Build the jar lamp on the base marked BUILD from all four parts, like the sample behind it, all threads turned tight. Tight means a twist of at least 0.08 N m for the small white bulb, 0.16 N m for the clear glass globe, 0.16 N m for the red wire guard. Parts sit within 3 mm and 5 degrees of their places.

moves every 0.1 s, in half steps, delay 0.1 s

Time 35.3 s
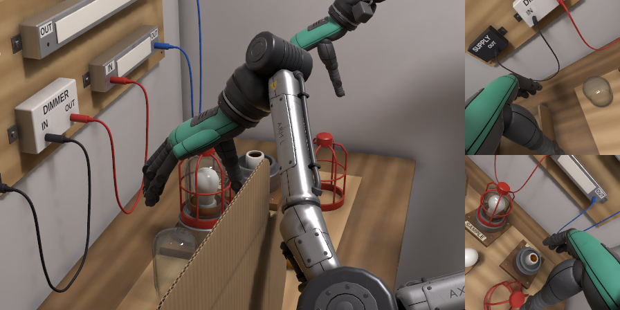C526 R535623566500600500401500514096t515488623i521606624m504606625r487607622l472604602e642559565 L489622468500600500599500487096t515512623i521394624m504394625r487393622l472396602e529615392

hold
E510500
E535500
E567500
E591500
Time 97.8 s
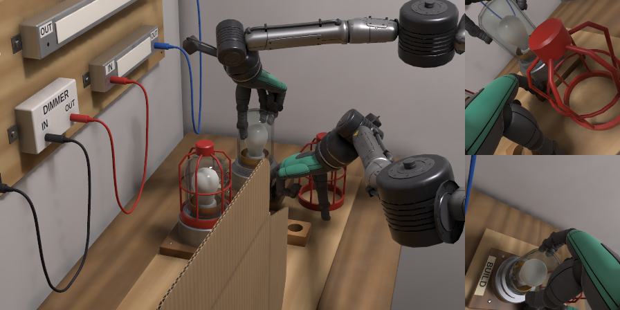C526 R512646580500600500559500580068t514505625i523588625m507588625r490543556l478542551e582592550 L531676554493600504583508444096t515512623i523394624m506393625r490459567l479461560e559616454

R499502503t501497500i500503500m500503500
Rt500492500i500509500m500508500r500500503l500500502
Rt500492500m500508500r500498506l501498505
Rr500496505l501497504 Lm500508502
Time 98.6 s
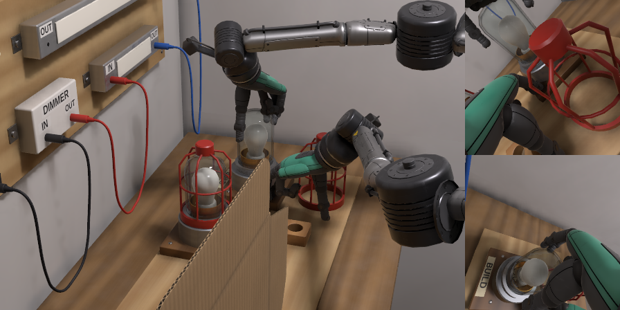C526 R512647580500600500559500581088t515495624i523598625m506598625r490541563l478539557e582592550 L530676554493600504583508444096t515512623i523394624m506394625r490459567l479461560e559616454

R502500506489412505500
R500500504486400502500r500499501e583484575
R497500503485394500500l501500501
R494500502484392498500
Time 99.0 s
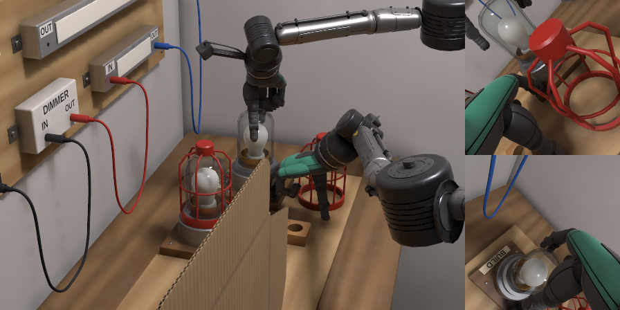C526 R512647580500600491501509600088t515495624i524598625m506598625r490541565l478539559e597589567 L531676554493600504583508444096t515512623i523394624m506394625r490459567l479461560e559616454

R494502502484394494500
R494502501487394490500e529504518
R492502501489394490500
R492500501491394489500
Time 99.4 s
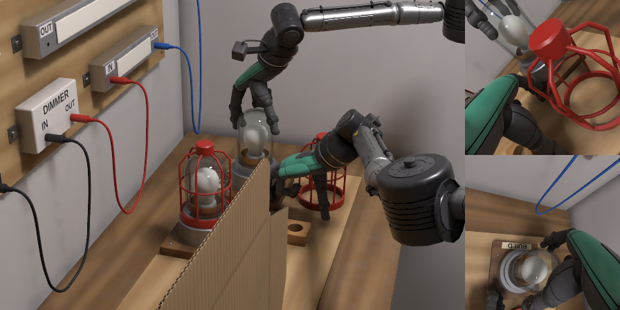C526 R512647580513598486437519575088t515495624i524598625m506598625r490540566l479539560e607590574 L531676554493600504583508444096t515512623i523394624m506394625r490459567l479461560e559616454

R493500499494394487500 Lm501508501
R494502496498392490500
R498502494498392496500e466508477
R500502496500394500500 Lm500507502
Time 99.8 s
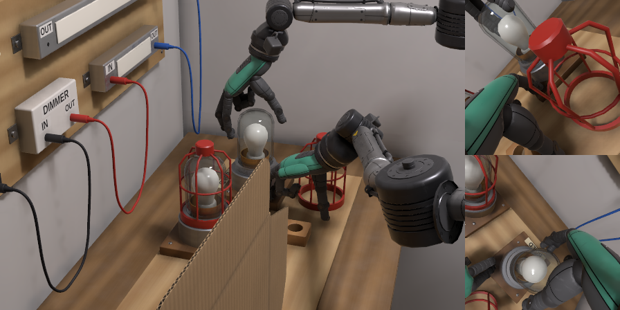C526 R512646580531595501405531497088t515495624i524598625m506598625r490540566l479539560e603592571 L530677554493600504583508445096t515512623i523394624m507394625r490459567l479461560e559616454

R501500497501394502500
R501502497501402502500t500505500i500495500m500494501
R502502499500424500500t500511500i500489500m500488501
Rt500512500i500488500m500488500
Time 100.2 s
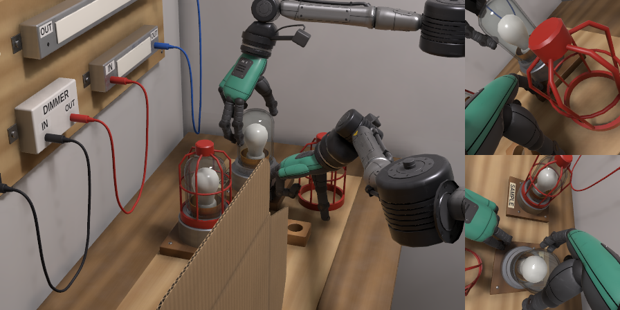C526 R512646580521595522434530431086t515496624i524596625m506597625r490540566l479539560e595594565 L531677554493600504583508445096t515512623i523394624m506394625r490459567l479461560e559616454

R497500503500516500500t500501500i499500500m500500499 Lm500507503
R496500506502562499500t500503501i499501501m500500499r500500499l500500499e532494530
R497502508502592499500t501507501i499499501m500499500r500500497l500500497
R497504508500608500500t501508500i500495500m500496500
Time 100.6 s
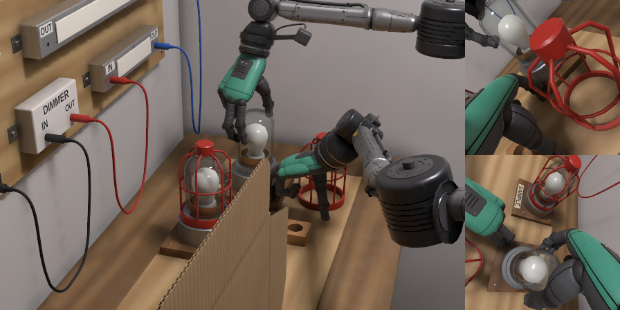C526 R512646580523595521431531435074t515502625i524592626m506591625r490540566l479539559e595594565 L531676554493600504583508444096t515512623i523394624m506394625r490459567l479461560e559616454

R497504508498612501500m500495500r500500497l501500497
R497504508498614501500r500500497l501501498e528484520
R499502507497614499500t501507500r500500497l501501498
R501502506499614498500t501509500i499495500m500496500r500500497l500500498
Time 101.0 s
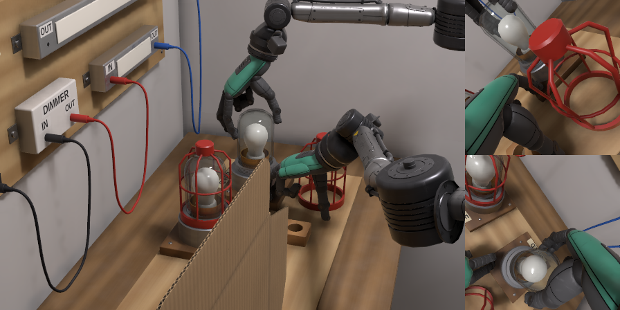C526 R512646580531595498405531507071t515504624i524590626m506589625r490540562l479540556e603592572 L531676554493600504583508445096t515512623i523394624m506394626r490459567l479461560e559616454

R500504504500614500500r500500497l500500498 Lm500507501
R500504504500614500500e487486490
R502502504499612498500r500501498l500501498
R502502504499614498500
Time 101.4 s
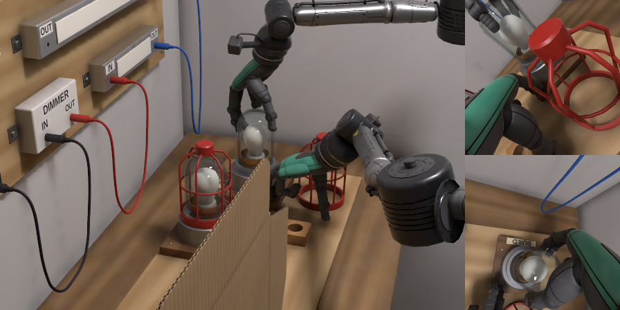C526 R512647580518595476443530576071t514503624i523589625m506588625r490540559l479540553e603589572 L531677554493600504583508444096t515512623i523394624m506393625r490459567l479461560e559616454

R502502504497614499500
R503502501497614499500r499501499l500501499e460498467 Lm500508502
R503502501499614498500
R502502499499614498500
